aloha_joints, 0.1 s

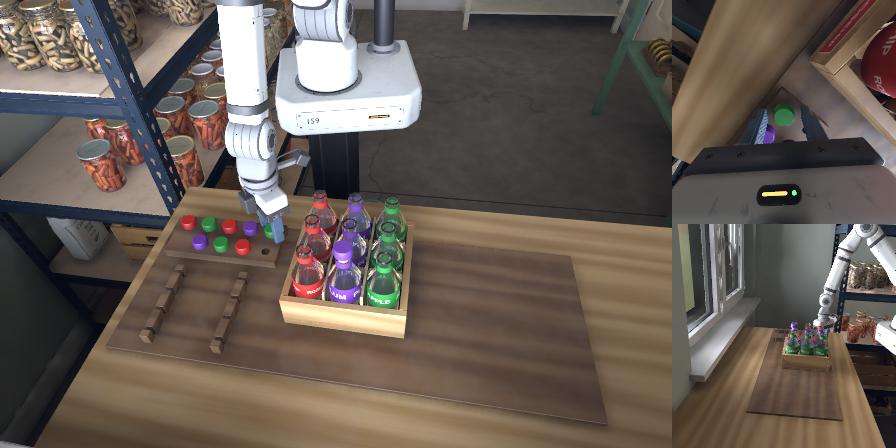R joints 19 37 128 0 15 39, 444 -134 42, 0 0 -100, 84 54 0, 48. Torso joints 536. Camera 1067 11 702, -69 -1 -73, 4 100 -5
[0.334, 0.647, 2.226, -0.007, 0.266, 0.673, 0.44, 0.536]

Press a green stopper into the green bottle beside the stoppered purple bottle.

[0.335, 0.647, 2.226, -0.007, 0.265, 0.673, 0.09, 0.536]
